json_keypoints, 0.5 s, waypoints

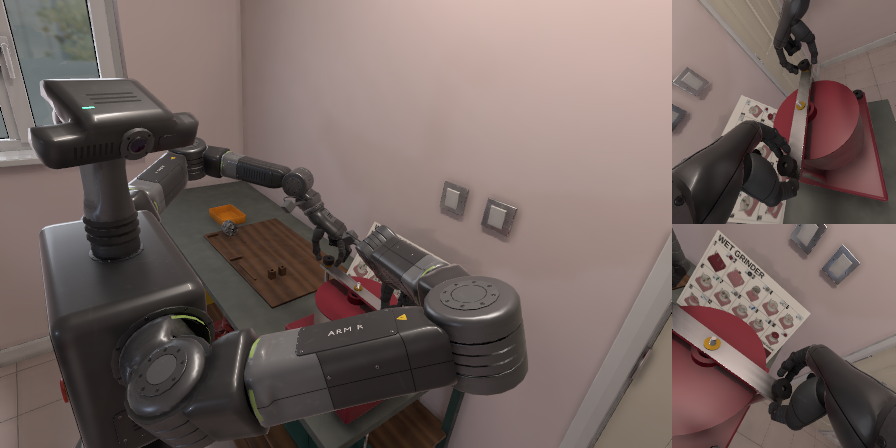R 492 -116 287, -1 1 -100, 100 6 -1, 38, tips 15 20 124, 23 73 126, 6 73 126, -10 40 66, -21 39 59. L 491 136 290, 0 0 -100, -57 82 0, 38, tips 15 -20 124, 23 -73 126, 6 -73 125, -10 -40 66, -22 -39 60. Base. Camera -61 -550 812, 58 70 -43, 79 -60 8
{"right": {"points": [492.6, -116.9, 407.2, 462.9, -117.9, 287.4, 520.7, -114.5, 287.1], "thumb": [15.4, 20.1, 124.3], "index": [23.5, 73.1, 125.6], "middle": [6.0, 73.0, 125.7], "ring": [-9.8, 40.5, 66.0], "little": [-21.1, 38.6, 59.1]}, "left": {"points": [490.5, 136.1, 409.5, 474.4, 160.4, 289.5, 507.6, 112.4, 289.6], "thumb": [14.7, -19.8, 124.2], "index": [23.4, -73.3, 125.7], "middle": [6.5, -73.1, 125.0], "ring": [-9.7, -40.2, 65.8], "little": [-21.5, -38.8, 59.5]}, "base": [0.0, 0.0, 0.000]}

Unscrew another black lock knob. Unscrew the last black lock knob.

{"right": {"points": [493.8, -114.4, 407.3, 478.1, -95.2, 287.4, 507.9, -133.6, 287.2], "thumb": [15.4, 25.1, 124.3], "index": [23.5, 68.1, 125.6], "middle": [6.0, 67.0, 125.7], "ring": [-9.9, 40.6, 66.0], "little": [-20.9, 38.6, 59.0]}, "left": {"points": [490.6, 139.2, 408.3, 500.0, 162.2, 288.4, 482.0, 116.0, 288.3], "thumb": [14.7, -24.8, 124.2], "index": [23.5, -67.3, 124.7], "middle": [6.5, -69.1, 125.0], "ring": [-9.8, -40.2, 65.1], "little": [-21.4, -38.8, 59.6]}}
